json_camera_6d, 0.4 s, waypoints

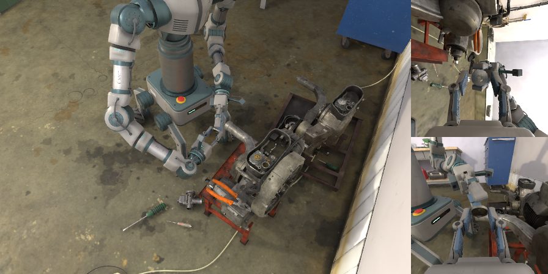R 40 -18 1342, 52 -65 56, 86 42 -30, 36. L 55 -43 1349, -12 95 -30, -17 -31 -93, 48. Base. Camera 1575, 0 -58 -81
{"right": {"position": [0.040, -0.018, 1.342], "rotation": [0.039, -0.633, -0.774, 0.856, 0.420, -0.300], "gripper": 0.036}, "left": {"position": [0.055, -0.043, 1.349], "rotation": [0.978, 0.059, -0.201, -0.173, -0.313, -0.934], "gripper": 0.048}, "base": [0.000, 0.000, 0.000]}

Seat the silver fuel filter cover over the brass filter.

{"right": {"position": [0.040, -0.018, 1.342], "rotation": [0.039, -0.632, -0.774, 0.856, 0.420, -0.300], "gripper": 0.030}, "left": {"position": [0.052, -0.038, 1.347], "rotation": [0.978, 0.059, -0.201, -0.173, -0.312, -0.934], "gripper": 0.048}, "base": [0.000, 0.000, 0.000]}
